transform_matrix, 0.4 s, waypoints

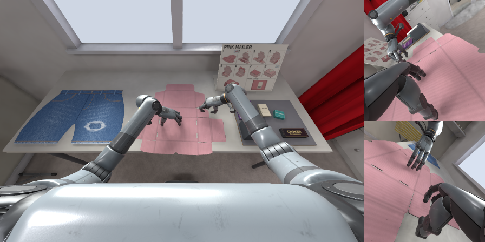R 591 -165 18, 3 12 -99, 22 97 12, 22, tips 17 20 110, 26 73 110, 6 44 74, -13 40 66. L 494 68 26, 0 -1 -100, -15 99 -1, 88, tips 17 6 123, 28 -99 125, 6 -99 125, -17 -99 121. Base. Camera 119 0 666, 52 0 -85, 0 -100 0
right matrix: -0.974 0.223 0.034 0.591 0.226 0.967 0.118 -0.165 -0.007 0.123 -0.992 0.018; gripper: 0.022; thumb: 0.017 0.020 0.110; index: 0.026 0.073 0.110; middle: 0.006 0.044 0.074; ring: -0.013 0.040 0.066
left matrix: -0.989 -0.148 -0.004 0.494 -0.148 0.989 -0.007 0.068 0.005 -0.006 -1.000 0.026; gripper: 0.088; thumb: 0.017 0.006 0.123; index: 0.028 -0.099 0.125; middle: 0.006 -0.099 0.125; ring: -0.017 -0.099 0.121
base: 0.000 0.000 0.000

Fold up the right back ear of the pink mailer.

right matrix: -0.974 0.224 0.034 0.591 0.227 0.967 0.118 -0.165 -0.007 0.122 -0.992 0.019; gripper: 0.029; thumb: 0.017 0.015 0.108; index: 0.026 0.078 0.109; middle: 0.006 0.044 0.075; ring: -0.013 0.040 0.067
left matrix: -0.989 -0.148 -0.005 0.495 -0.148 0.989 -0.007 0.069 0.006 -0.006 -1.000 0.015
